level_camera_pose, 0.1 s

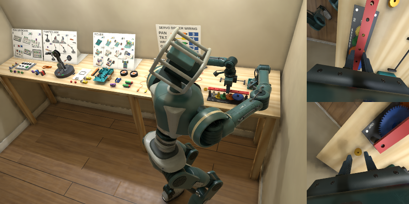R 523 1016 1099, -1 100 -1, -63 0 77, 37. L 354 984 1163, 0 100 0, 37 0 93, 21. Base. Camera 1067, -9 66 75, 99 14 0
R631754525499600499437500577037 L589746541500600500537500593021 B500500500

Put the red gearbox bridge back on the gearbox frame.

L589749541500600500537500593010
